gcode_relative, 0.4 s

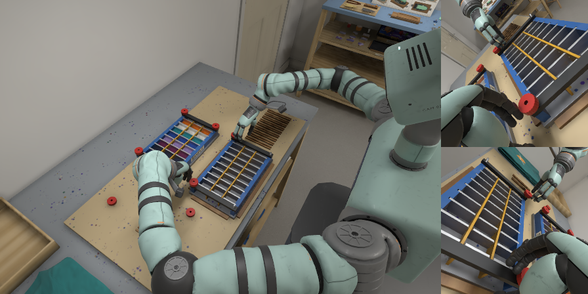R 477 -139 76, 0 0 -100, 33 94 0, 32, tips 13 17 104, 20 62 105, 5 62 105. L 533 158 75, 0 0 -100, -8 100 0, 32, tips 13 -17 104, 20 -62 105, 6 -62 105. Base. Camera 195 530 784, 34 -59 -73, -84 -54 5

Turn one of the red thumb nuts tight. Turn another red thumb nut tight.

T1 G91 G1 X4.1 Y2.0 Z0.2 A0.0 B0.0 C0.0 S32.2
T2 G91 G1 X-3.4 Y-3.0 Z0.7 A0.0 B0.0 C0.0 S32.1
